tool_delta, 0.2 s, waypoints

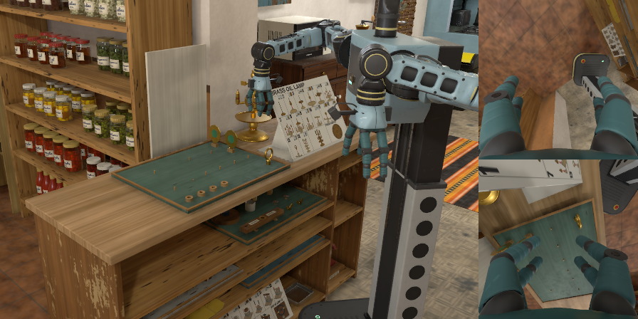R 84 538 1859, -3 100 0, 48 2 -88, 51, tips 18 -34 131, 19 34 131, -19 34 131, -19 -34 131. L 284 416 1045, 0 100 0, -15 0 99, 112, tips 19 66 131, 19 -66 131, -19 -66 131, -19 66 131. Base. Camera 751, 1 37 93, 100 -1 0

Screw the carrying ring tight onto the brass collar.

R503545560498500480501t500500500i500501500m500500500r500500500 L500500500500500500500 B500500500
